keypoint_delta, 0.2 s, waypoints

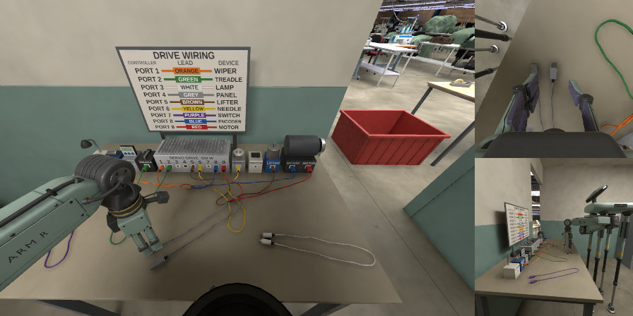R -246 471 215, -1 100 -3, -58 2 81, 55. Base. Head 0 40. Camera 541, 0 64 77, 100 0 0

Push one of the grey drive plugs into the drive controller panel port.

R508536500478501517510500479 B500500500
